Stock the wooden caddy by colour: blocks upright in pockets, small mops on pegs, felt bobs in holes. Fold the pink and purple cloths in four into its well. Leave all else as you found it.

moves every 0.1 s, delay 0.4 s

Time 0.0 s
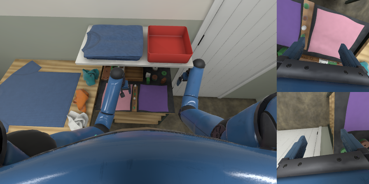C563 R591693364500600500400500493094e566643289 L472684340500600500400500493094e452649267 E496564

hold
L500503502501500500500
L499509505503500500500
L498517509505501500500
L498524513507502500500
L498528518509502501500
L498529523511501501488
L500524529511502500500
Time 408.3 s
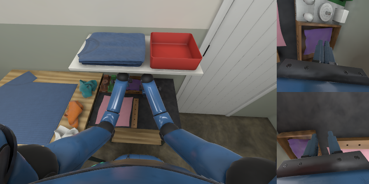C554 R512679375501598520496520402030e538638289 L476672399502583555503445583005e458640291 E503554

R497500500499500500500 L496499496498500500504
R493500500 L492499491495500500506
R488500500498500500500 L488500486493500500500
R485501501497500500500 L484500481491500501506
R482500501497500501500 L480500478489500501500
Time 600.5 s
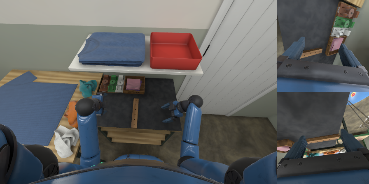C554 R542677331439580502496500400094e558651255 L447649337502583556503444583094e447652244 E503554

done
